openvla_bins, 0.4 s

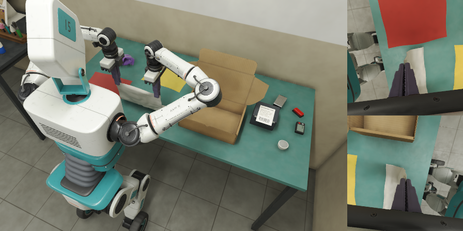R -80 -102 1167, 0 63 78, -40 71 -58, 2. L -282 -171 1221, 0 63 78, 39 -71 58, 2. Base. Camera 1018, 1 -63 -77

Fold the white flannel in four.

120 152 131 128 128 128 0 121 152 131 127 128 128 0 128 128 128
